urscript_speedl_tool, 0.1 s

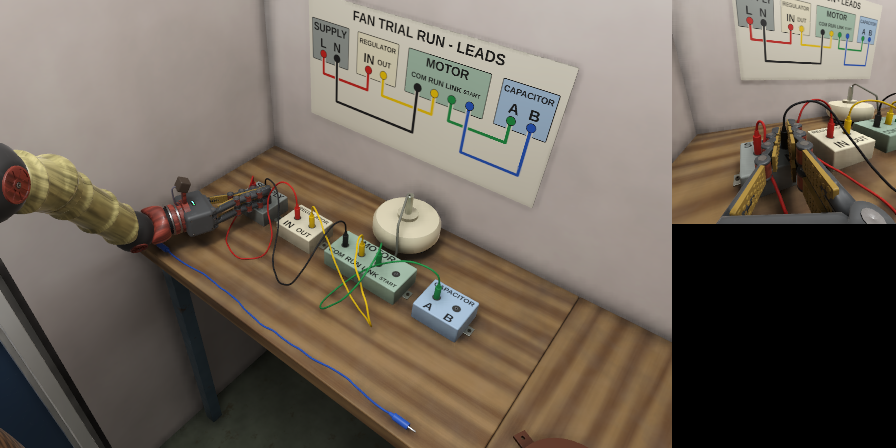R -160 712 910, 86 4 50, 50 -3 -86, 10. Base. Camera 1597, 1 66 75, 100 -1 0

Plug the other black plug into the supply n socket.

speedl(in_tool([0.000, 0.000, 0.000, 0.02, -0.03, 0.00]), a=5)
rq_move(212)
set_base([0.000, 0.000, 0.00])
